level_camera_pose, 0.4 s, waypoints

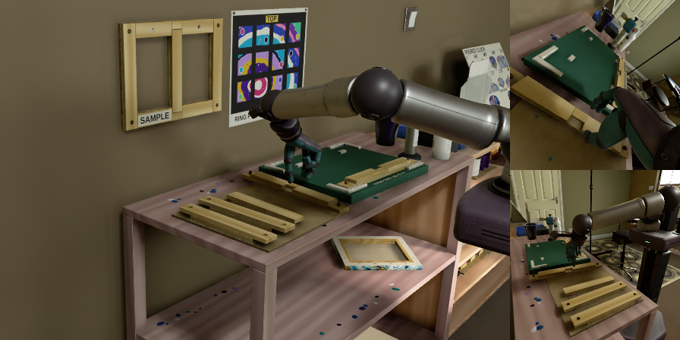R 133 523 1580, 0 100 0, 72 -1 70, 44, tips 15 18 124, 24 76 125, 7 77 125, -10 40 66, -21 39 60. Base. Camera 584, 1 31 95, 100 -3 0
R533631645500600500572499570044t500500500i500500500m500500500r500500500l500500500 B500500500

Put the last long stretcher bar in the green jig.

R534636645r500500499
